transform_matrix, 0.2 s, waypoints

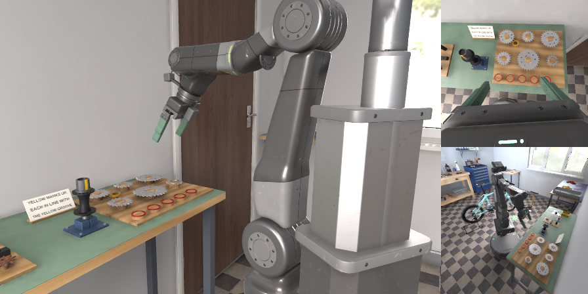R 457 142 239, 38 35 -86, 68 -73 0, 110. Base. Camera -481 353 381, 91 -37 -19, -37 -93 0
matrix: 0.630 0.679 0.377 0.457 0.582 -0.734 0.351 0.142 0.515 -0.002 -0.857 0.239; gripper: 0.110
base: 0.000 0.000 0.000

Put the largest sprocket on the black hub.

matrix: 0.630 0.679 0.377 0.457 0.582 -0.734 0.350 0.142 0.514 -0.002 -0.858 0.220
